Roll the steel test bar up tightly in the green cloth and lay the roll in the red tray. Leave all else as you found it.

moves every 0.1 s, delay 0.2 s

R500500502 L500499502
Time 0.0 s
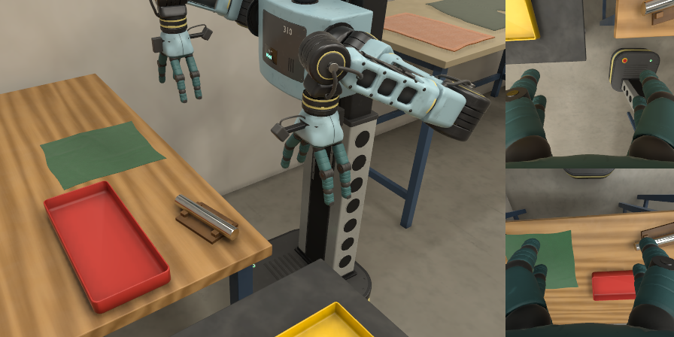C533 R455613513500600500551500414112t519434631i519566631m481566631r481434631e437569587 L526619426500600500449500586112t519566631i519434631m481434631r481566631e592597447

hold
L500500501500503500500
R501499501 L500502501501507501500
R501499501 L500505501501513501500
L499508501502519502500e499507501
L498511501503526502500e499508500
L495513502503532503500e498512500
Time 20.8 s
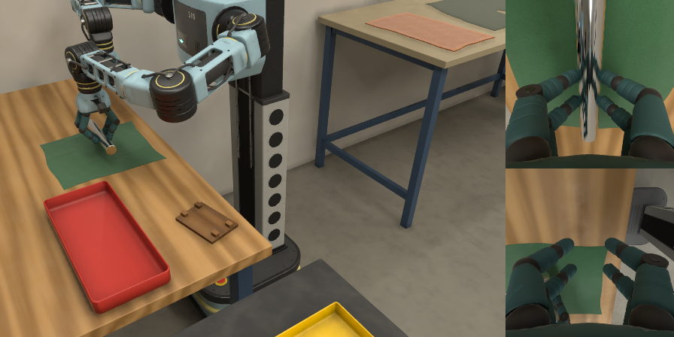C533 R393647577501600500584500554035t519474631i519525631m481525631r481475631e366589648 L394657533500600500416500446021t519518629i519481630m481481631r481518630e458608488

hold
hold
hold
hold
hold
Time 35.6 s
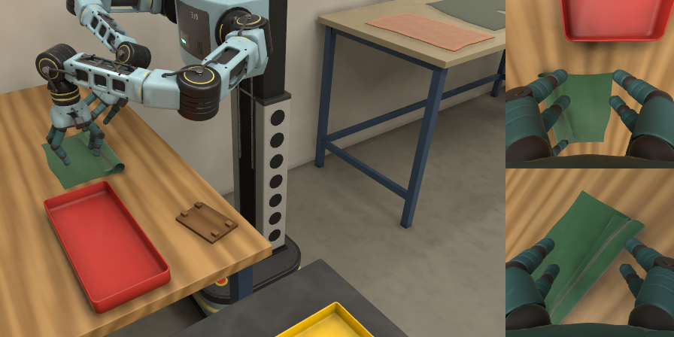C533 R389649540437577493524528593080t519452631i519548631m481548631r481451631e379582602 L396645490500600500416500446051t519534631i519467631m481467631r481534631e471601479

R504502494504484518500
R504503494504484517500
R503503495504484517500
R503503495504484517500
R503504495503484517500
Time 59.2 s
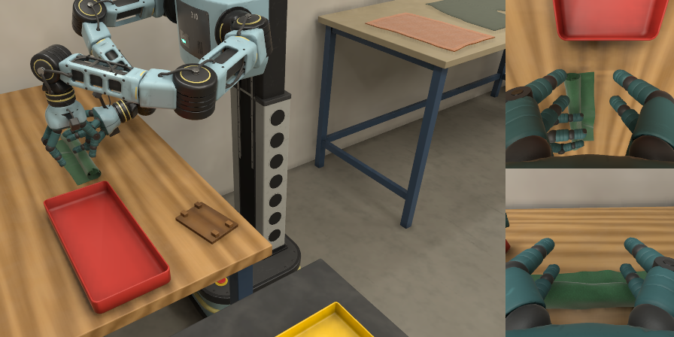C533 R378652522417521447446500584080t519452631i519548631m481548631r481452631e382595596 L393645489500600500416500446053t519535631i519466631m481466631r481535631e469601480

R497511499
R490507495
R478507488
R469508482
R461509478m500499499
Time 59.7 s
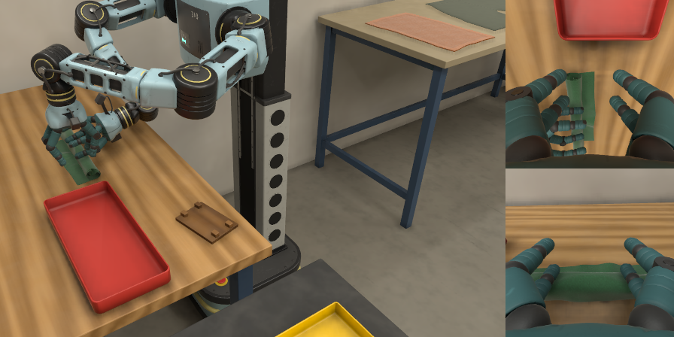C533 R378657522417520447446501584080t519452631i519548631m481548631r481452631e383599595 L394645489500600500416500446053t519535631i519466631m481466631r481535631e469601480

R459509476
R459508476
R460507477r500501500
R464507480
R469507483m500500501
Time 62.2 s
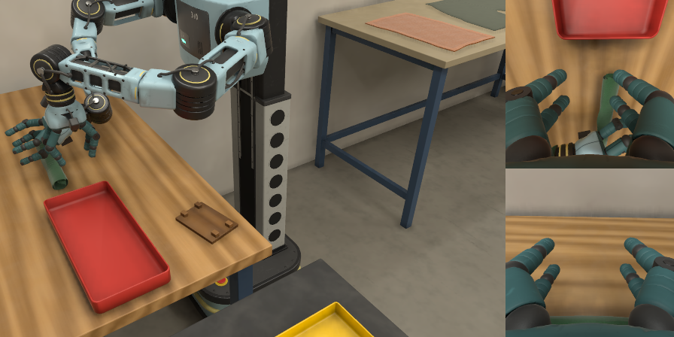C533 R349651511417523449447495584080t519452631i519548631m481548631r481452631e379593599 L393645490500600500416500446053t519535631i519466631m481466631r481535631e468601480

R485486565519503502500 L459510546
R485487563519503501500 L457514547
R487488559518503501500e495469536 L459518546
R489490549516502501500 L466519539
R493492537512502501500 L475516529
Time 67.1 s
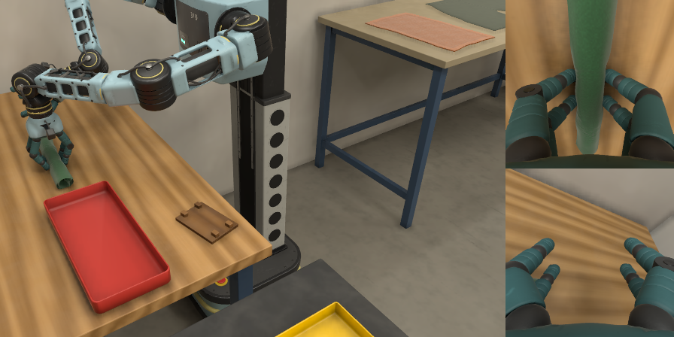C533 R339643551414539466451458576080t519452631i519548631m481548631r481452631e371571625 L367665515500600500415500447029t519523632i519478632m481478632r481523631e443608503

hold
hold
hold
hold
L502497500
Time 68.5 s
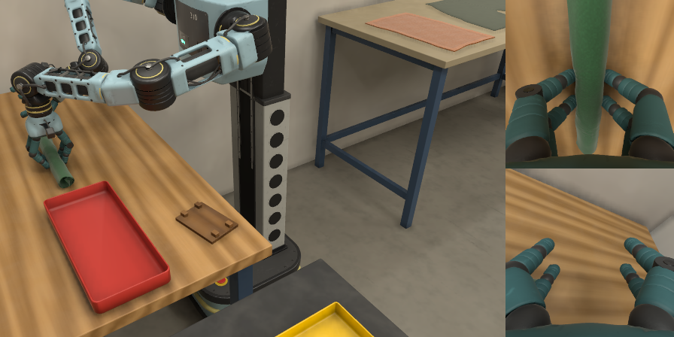C533 R339643551414539466451458576080t519452631i519548631m481548631r481452631e371571625 L367664515500600500416500446027t519521631i519478632m481479632r481521631e443607503

L517450484
L526461468499499501500
L534475454499499502500
L539489444
L541496440499500502500
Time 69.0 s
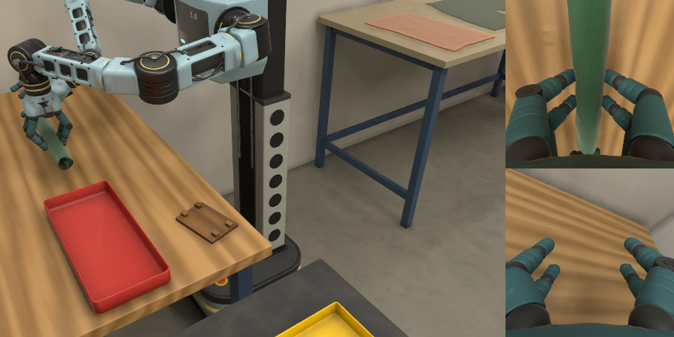C533 R339643551414539466451458576080t519452631i519548631m481548631r481452631e371571625 L372648509499600500416499446027t519521631i519478632m481479632r481521631e447601496

L541498440e545499468
L541499441498500502500
L541498442
L541498442498499501500
L540498442499499501500
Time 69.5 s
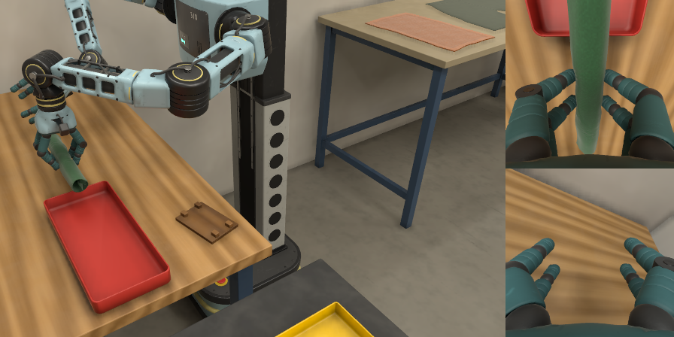C533 R340643551414539466451458576080t519452631i519548631m481548631r481452631e371571625 L389647484496600498416495446027t519521631i519478632m481479632r481521631e465601481

L540498441498499502500
L540498442
L541498442498500502500
L539497444
L538497446498499502500e526496496
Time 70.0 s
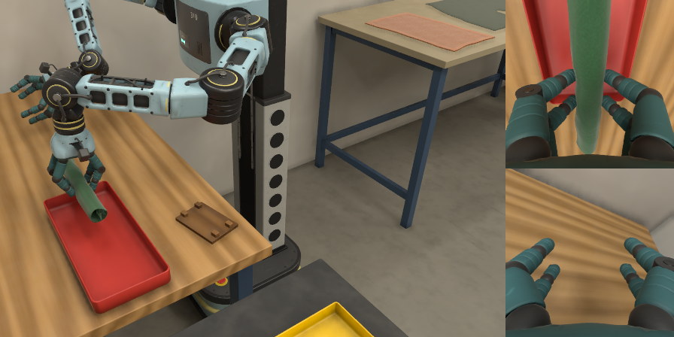C533 R340643550414539466451458576080t519452631i519548631m481548631r481452631e371571625 L405648459494600496417493445027t519521631i519478632m481479632r481521631e483601475

L532497455e517495497
L525497466e511495498
L516497479
L508496491
hold
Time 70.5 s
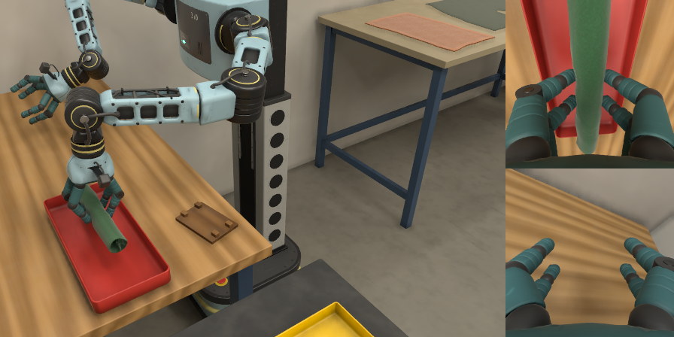C533 R340643550414539466451458576080t519452631i519548631m481548631r481452631e371571625 L419649439492600495417490445027t519521631i519478632m481479632r481521631e493600473

hold
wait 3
L500496503
L499496504
hold
L500496503
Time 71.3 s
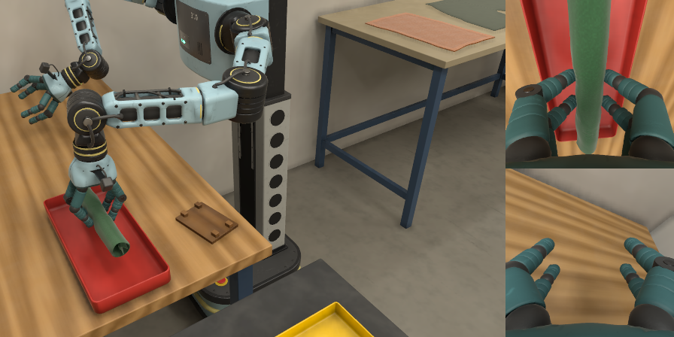C533 R340643550414539466451458576080t519452631i519548631m481548631r481452631e371571626 L420649437492600495417490445027t519521631i519478632m481479632r481521631e494599473

hold
hold
L501501502
L500507503
L500516504
L500523504
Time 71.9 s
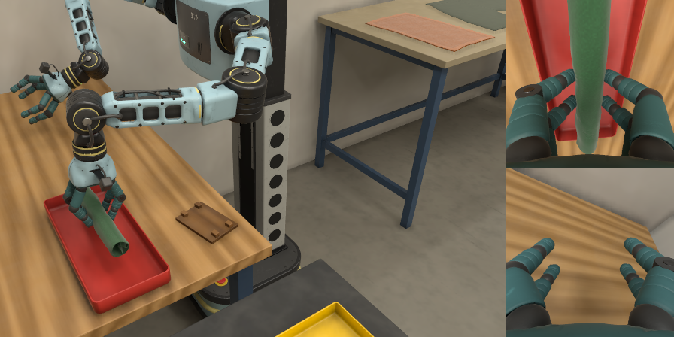C533 R340643550414539466451458576080t519452631i519548631m481548631r481452631e371571626 L419650438492600495417490445027t519521631i519478632m481479632r481521631e494600473

L500527504
L500527504
L500522503
L500515503
L500507502
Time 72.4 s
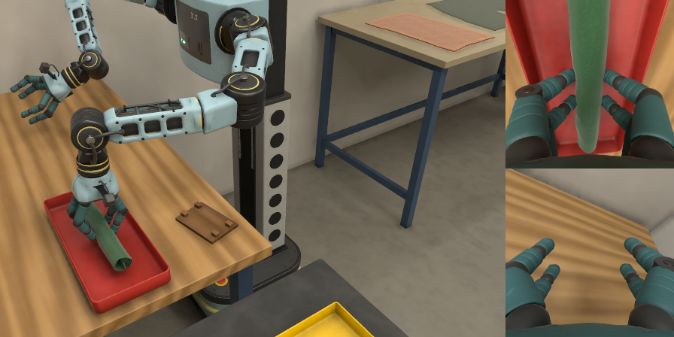C533 R340643550414539466451458576080t519452631i519548631m481548631r481452631e371571626 L419661438492600495417490445027t519521631i519478632m481479632r481521631e494604473

hold
L501498502
hold
hold
L500499502t500481493i500529487m500528487r500473488
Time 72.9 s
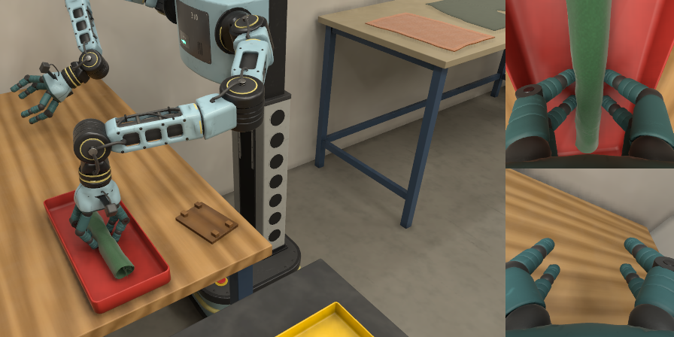C533 R340643551414539466451458576080t519452631i519548631m481548631r481452631e371571625 L419664439492600495417490445027t519521631i519478632m481479632r481521631e494605473

Lt500493497i500514494m500513494r500488495
Lt500507500i500496499m500495499r500505500
Lt500512500i500489499m500489500r500512500
Lt500512500i500488499m500487500r500513500
Lt500507500i500491500m500491500r500509500
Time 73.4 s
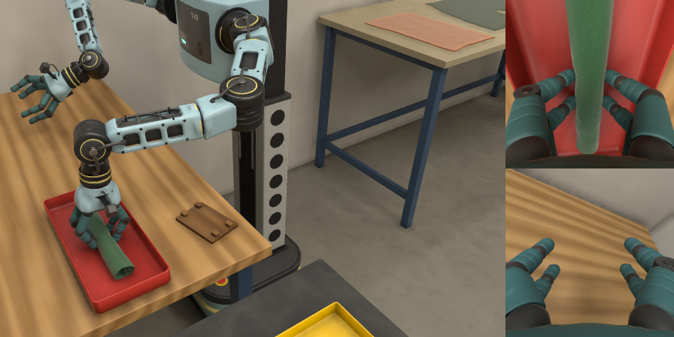C533 R340643551414539466451458576080t519452631i519548631m481548631r481452631e371571625 L419664439491599495417490445037t519527631i519475631m481475631r481526631e494605473

Lt500502500i500497500m500496500r500503500
Lm500499500
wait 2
L501496501
L501490501
L501477501
L500463502
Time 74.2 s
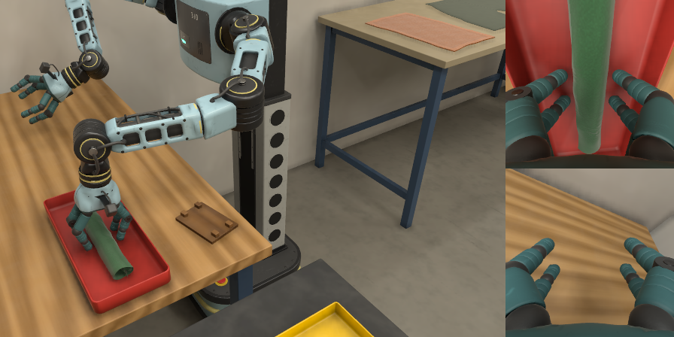C533 R340643551414539466451458576080t519452631i519548631m481548631r481452631e371571625 L419664439492600495417490445051t519534631i519467631m481467631r481533631e494605473

L500452502
L500447502
L501452502
L501462501e497486500
L501475501500500500500
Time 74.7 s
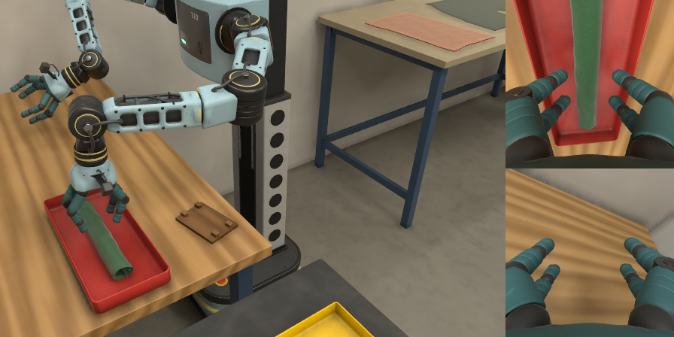C533 R340643551414539466451458576080t519452631i519548631m481548631r481452631e371571625 L419650439491599494417490445051t519534631i519467631m481467631r481533631e494601473

hold
hold
L500498502
hold
hold
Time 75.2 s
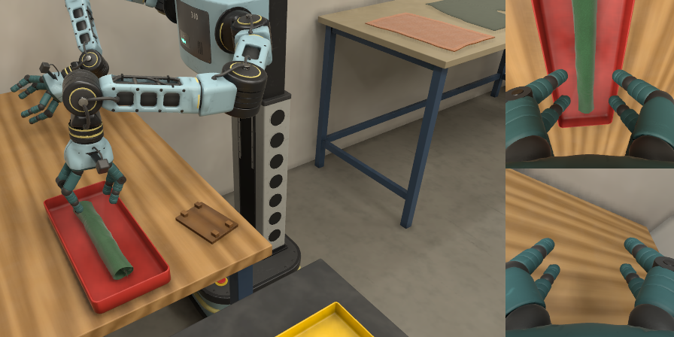C533 R340643551414539466451458576080t519452631i519548631m481548631r481452631e371571625 L419640439491599495417490445051t519534631i519467631m481467631r481533631e493597473

hold
hold
hold
hold
hold
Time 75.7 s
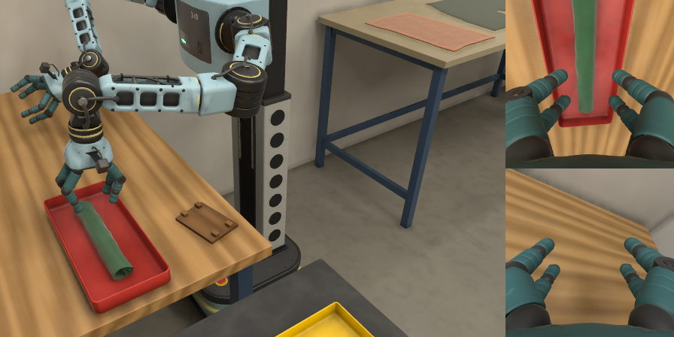C533 R340643551414539466451458576080t519452631i519548631m481548631r481452631e371571625 L419640439491599495417490445051t519534631i519467631m481467631r481533631e493597473

hold
hold
hold
hold
hold
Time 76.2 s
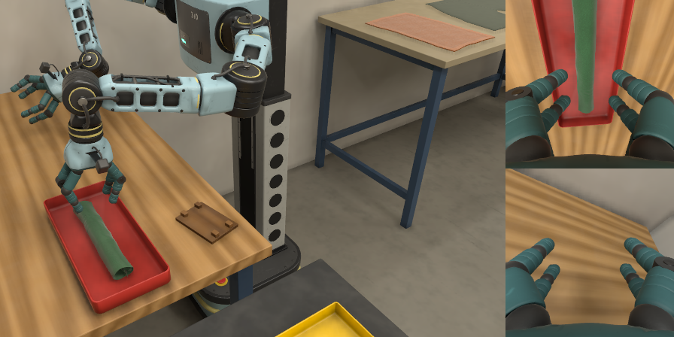C533 R340643551414539466451458576080t519452631i519548631m481548631r481452631e371571625 L419640439491599495417490445051t519534631i519467631m481467631r481533631e493597473

done
